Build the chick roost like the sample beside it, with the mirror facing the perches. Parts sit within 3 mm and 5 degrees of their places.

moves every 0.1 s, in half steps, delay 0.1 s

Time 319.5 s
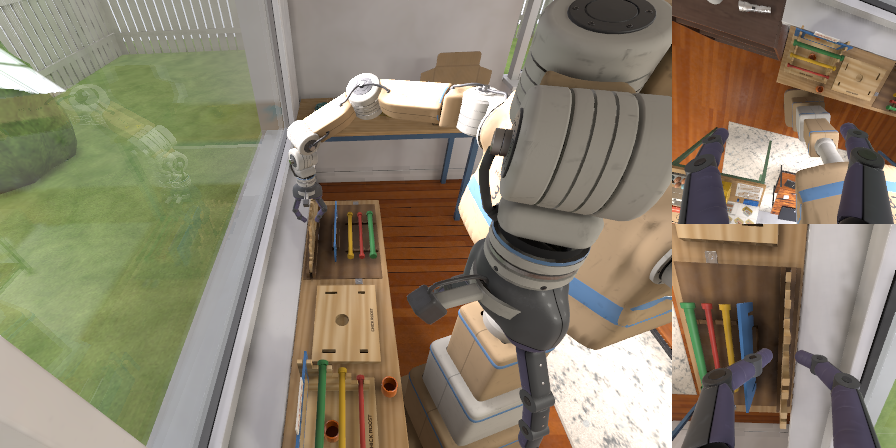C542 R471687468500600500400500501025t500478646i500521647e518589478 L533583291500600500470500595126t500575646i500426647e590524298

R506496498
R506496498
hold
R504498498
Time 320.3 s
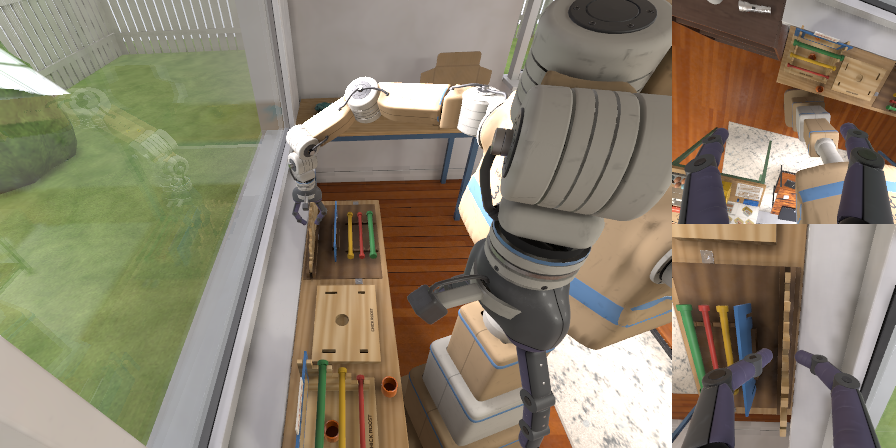C542 R470691467500600501400500502025t500478646i500521647e517591476 L533583291500600500470500595126t500575646i500426647e590524298

R502544498
R504530500
R504514498
R504502498
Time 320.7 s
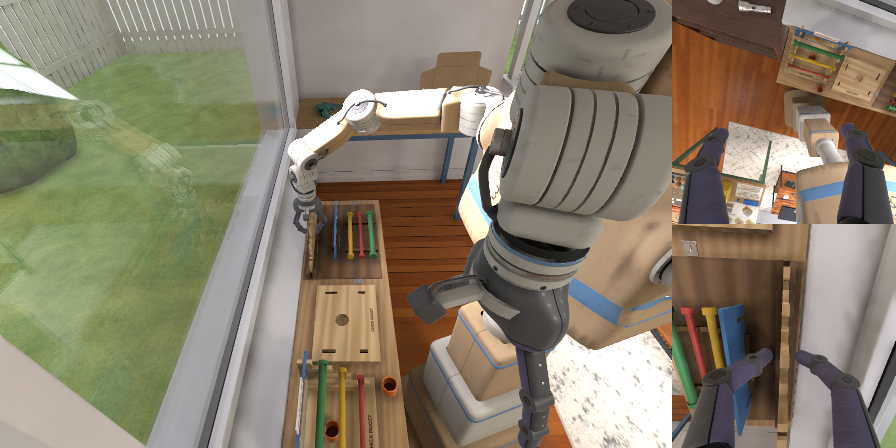C542 R470700467500600502400500502025t500478646i500521647e516598472 L533583291500600500470500595126t500575646i500426647e590524298

hold
hold
Rt500505500i500495500
hold
Rt500505500i500495500
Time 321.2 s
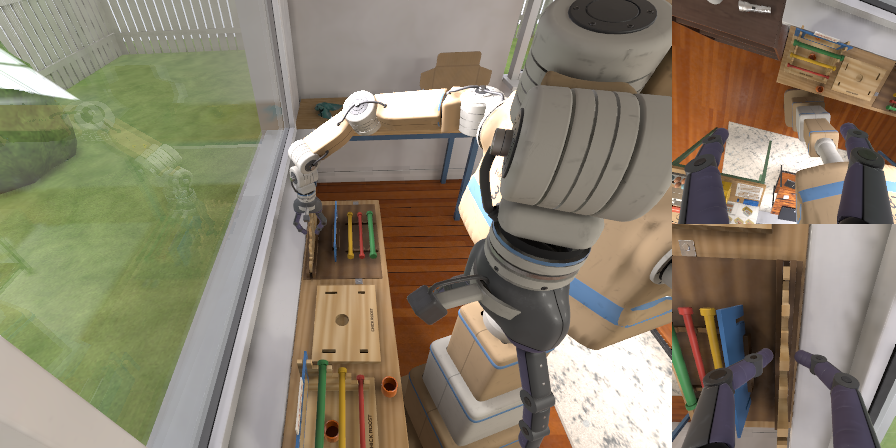C542 R470700467500600502400500502019t500482646i500518647e516598472 L533583291500600500470500595126t500575646i500426647e590524298

Rt500505500i500495500
Rt500505500i500495500
Rt500505500i500495500
Rt500505500i500495500
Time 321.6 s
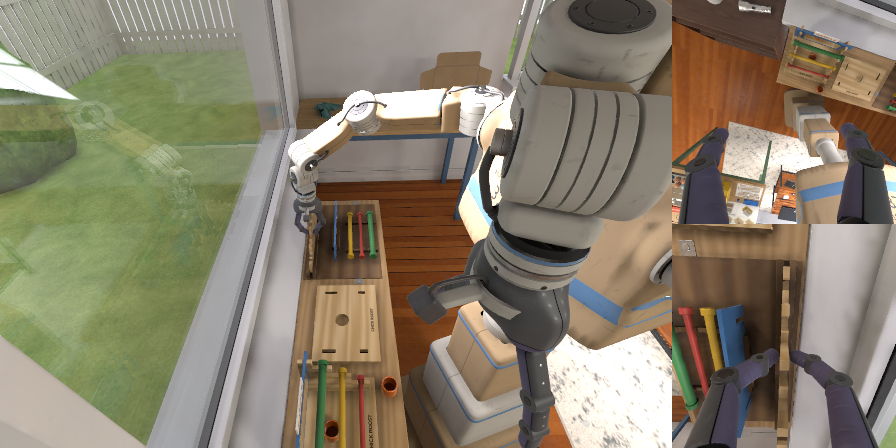C542 R470700467500600502400500502008t500487646i500512647e516598472 L533583291500600500470500595126t500575646i500426647e590524298

Rt500505500i500495500
Rt500504498i500494497
Rt500510495i500484492
Rt500517490i500474485
Rt500519490i500473485
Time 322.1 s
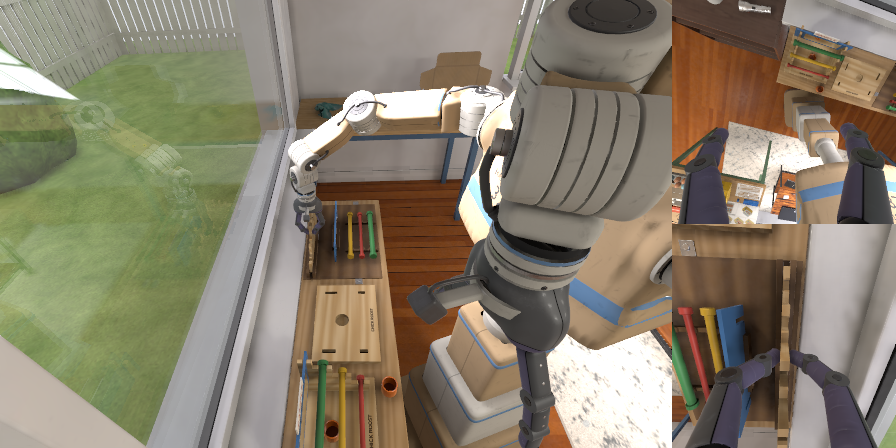C542 R470700467500600502400500502003t500490646i500510646e516598472 L533583291500600500470500595126t500575646i500426647e590524298

R504490498i500473485
R504478498
R504464500
R506454500
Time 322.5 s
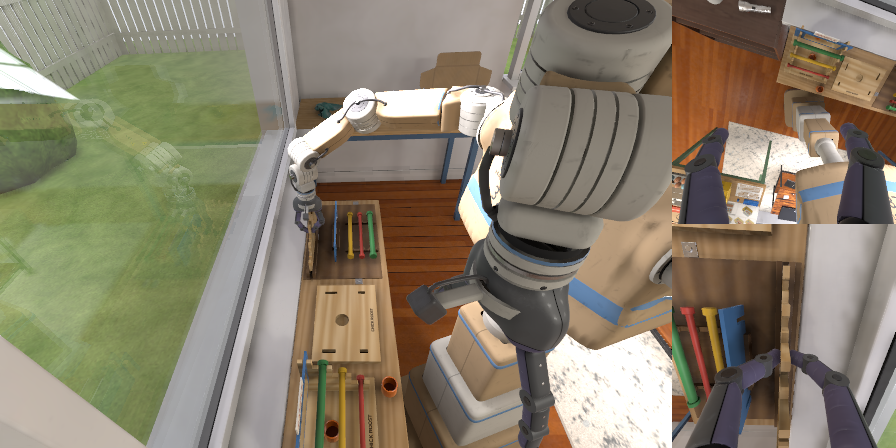C542 R470697467500600502400500502002t500491645i500510646e516596474 L533583291500600500470500595126t500575646i500426647e590524298

R506452498
R506460500
R504474500
L504500498
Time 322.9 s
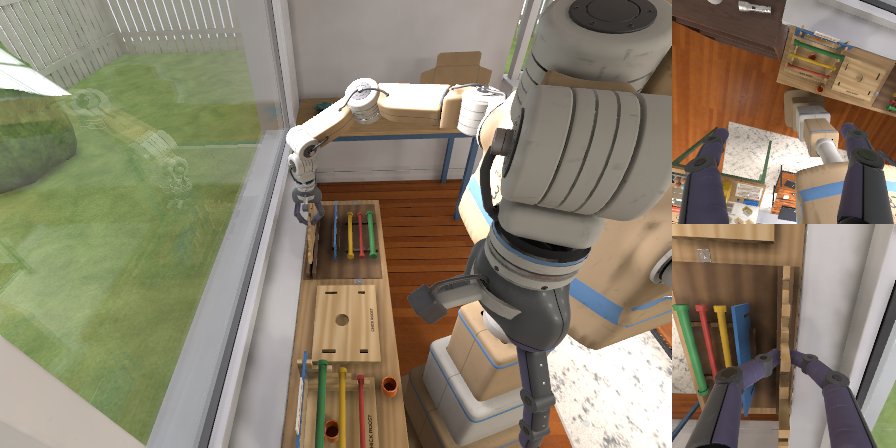C542 R470689467499600502400499502002t500491645i500510646e517592476 L533583291500600500470500595126t500575646i500426647e590524298

R504494498
hold
hold
R507496488500496500500
R511496473500488500500e491494486
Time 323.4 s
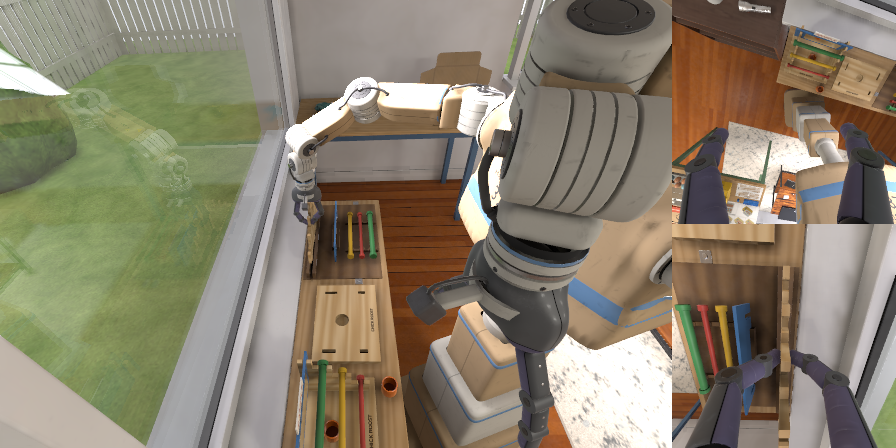C542 R470689466500600502400500502002t500491645i500510646e517591476 L533583291500600500470500595126t500575646i500426647e590524298

R514496453500478500500e489492481
R519498435500470500500e489496477
R522498425500466502500e487498475
R524498421500464500500e486498469 Le494502504
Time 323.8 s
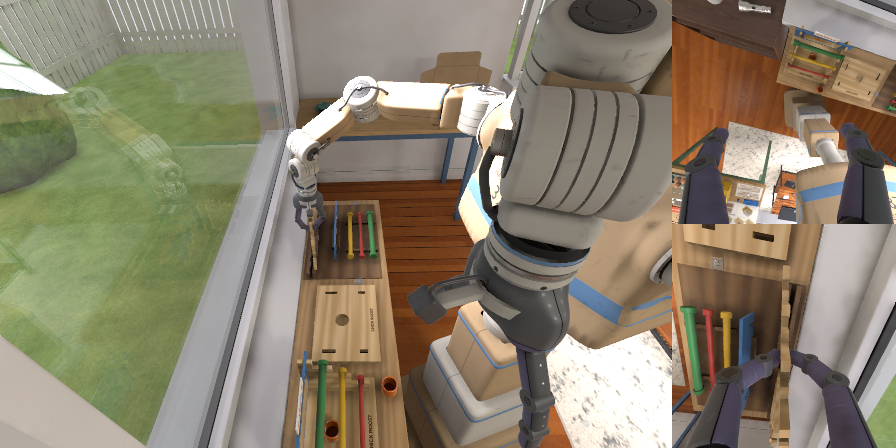C542 R472689457500600502401500487002t500491645i500510646e516590474 L533583291500600500470500595126t500575646i500426647e590523297

R524500419500464500500e484500461
R524500421500464500500e484498457
R522496421498464500500
R524498419498462500500
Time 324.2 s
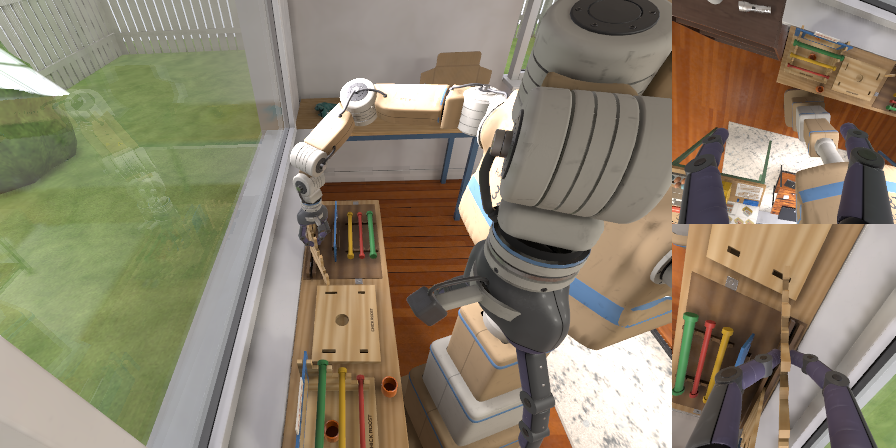C542 R476690440499600502408499460002t500491645i500510646e513589467 L533583291500600500470500595126t500575646i500426647e590523297

R524498421500464500500
R524498421500464500500
R524500419500462500500
R522500421498462502500
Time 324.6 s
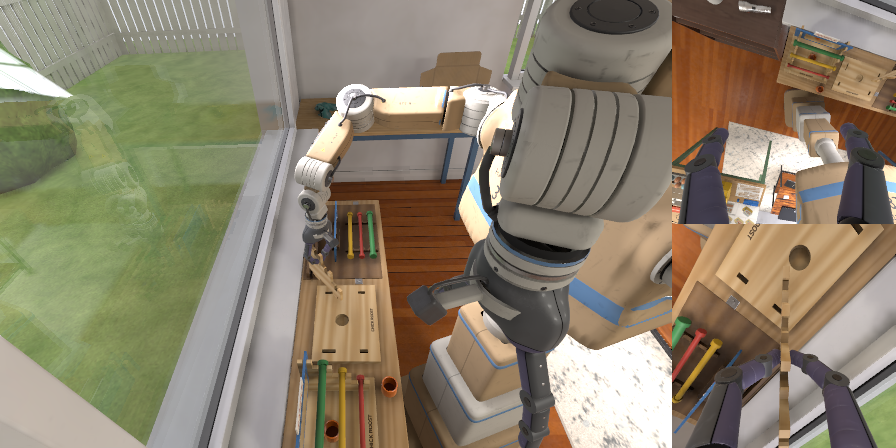C542 R480690422498600501423499436002t500491645i500510646e510589457 L533583291500600500470500595126t500575646i500426647e590523298

R522498421498464502500
R524498421500464500500e497500428
R524498421500462500500e500498426
R522498423498464500500e503500430
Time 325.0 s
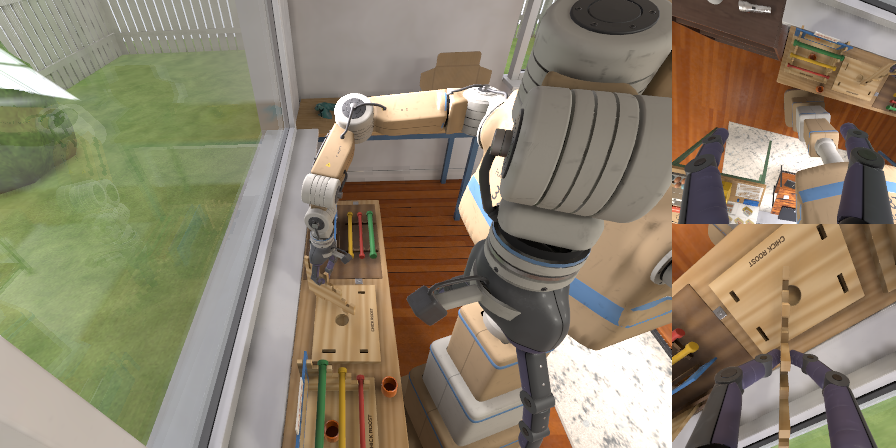C542 R485691405498600500444499417002t500491645i500510646e509590443 L533583291500600500470500595126t500575646i500426647e590523298

R524500421498464500500e507506428
R522500421500462502500
R522498423500464502500
R522498423498464500500
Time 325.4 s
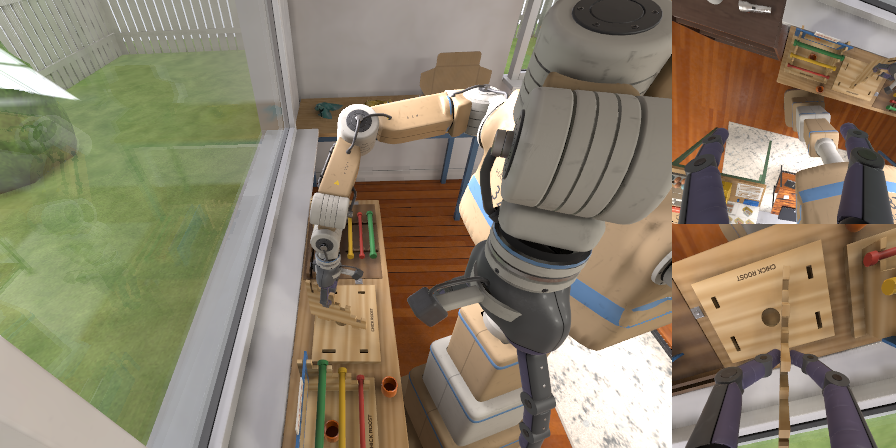C542 R489692385498600499473499404002t500491645i500510646e511590425 L533583291500600500470500595126t500575646i500426647e590523297

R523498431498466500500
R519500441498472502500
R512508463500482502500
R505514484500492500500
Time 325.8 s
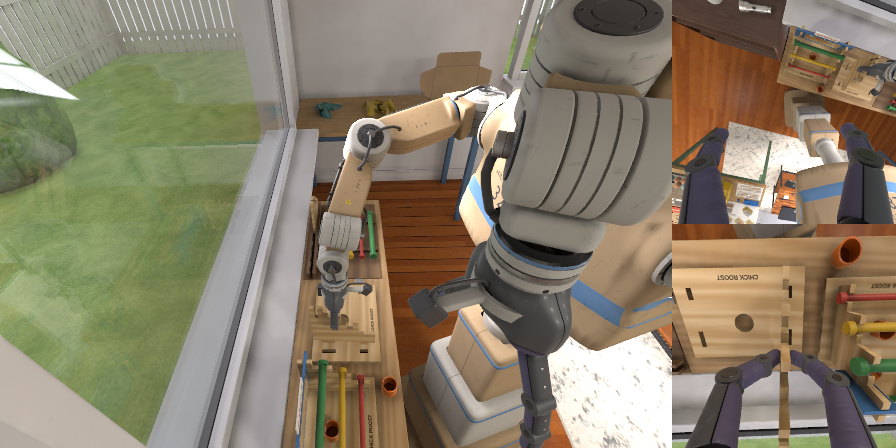C542 R493692372498600498494498400002t500491645i500510646e515592415 L533583291500600500470500595126t500575646i500426647e590523297

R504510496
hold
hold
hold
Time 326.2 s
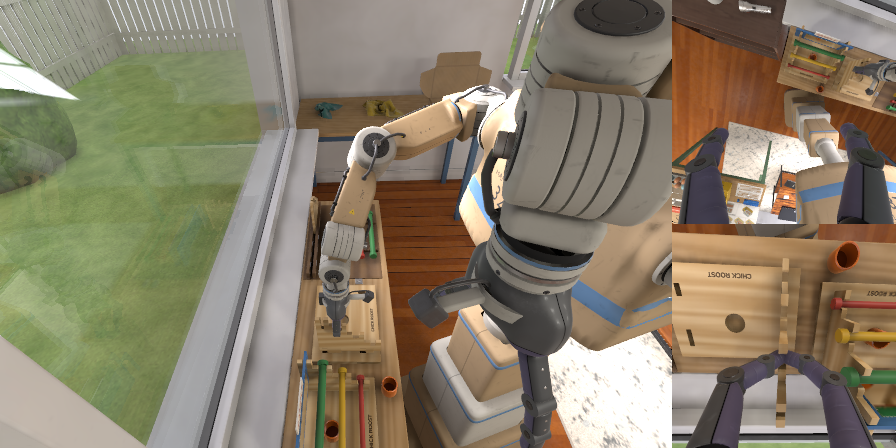C542 R493694369498600498498498400000t500494644i500505644e516594412 L533583291500600500470500595126t500575646i500426647e590523297

Rt500489502i500511502
Rt500486502i500514502
hold
R502498504500498500500t500490502i500509502
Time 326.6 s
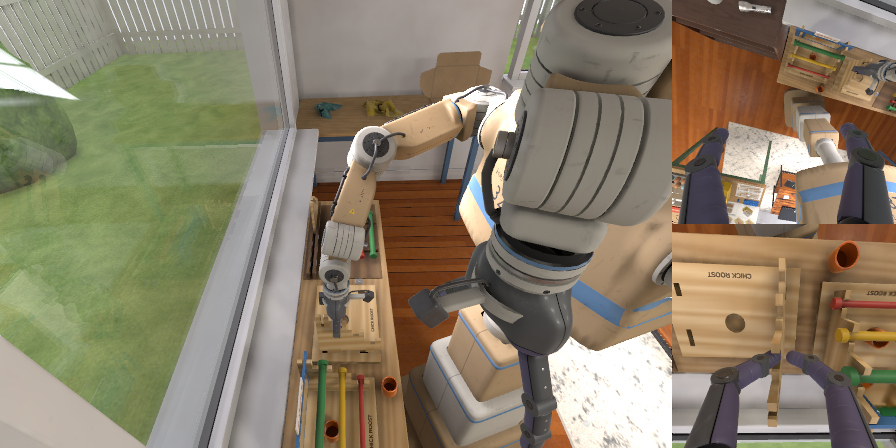C542 R493694369498600498498498400011t500485645i500513645e516594412 L533583291500600500470500595126t500575646i500426647e590523297

hold
Rt500496501
R504500502
R510508502
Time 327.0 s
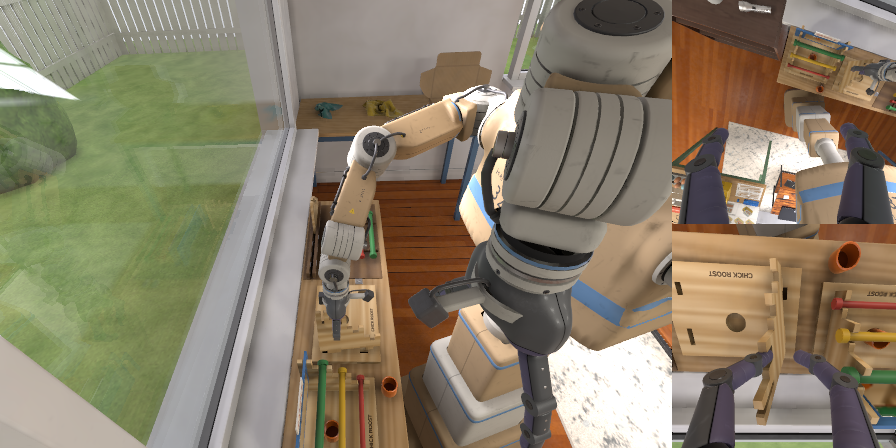C542 R493694369498600498498498400023t500479646i500519647e516594412 L533583291500600500470500595126t500575646i500426647e590523297

R514516501502500498500t500500501
R518522499t500500501
R522528499502500496500
R522528501
